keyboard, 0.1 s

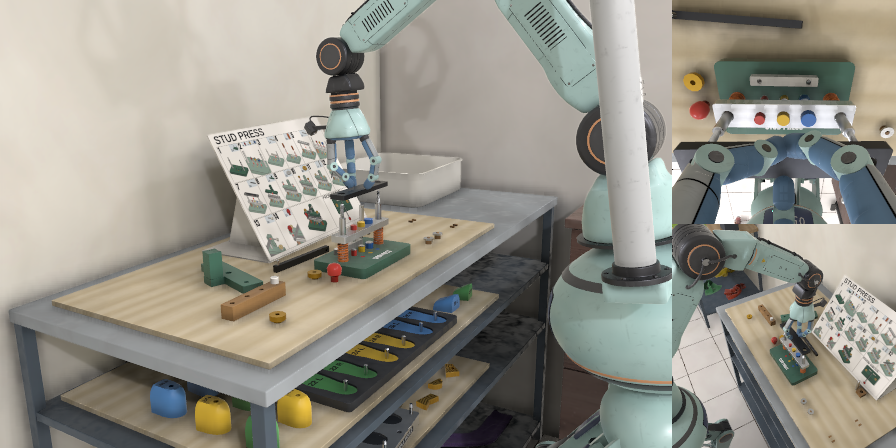R 25 266 1359, 7 100 -6, 89 -3 46, 15, tips 0 -4 144, 6 3 146, -31 18 146. Base. Camera 441, -1 25 97, 100 3 0

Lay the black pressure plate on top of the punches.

> f3 s1 z18
